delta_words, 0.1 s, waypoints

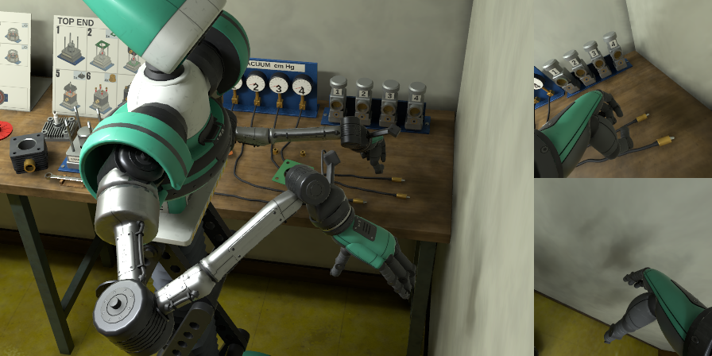R 138 960 881, 0 100 0, 97 0 -24, 96, tips 15 -12 123, 21 106 124, 4 106 125, -13 107 122, -28 104 102. L 260 1319 1601, 30 95 -7, -24 0 -97, 10, tips 18 -29 106, 18 -65 108, 6 -43 74, -10 -40 66, -21 -39 59. Base. Camera 1382, -2 64 76, 100 4 0

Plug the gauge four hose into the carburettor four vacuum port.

R right 0 L right 13 down 32 away 12 tipaway 0 close 1t500501500i500500500m500500500r499500500l500499500 B500500500
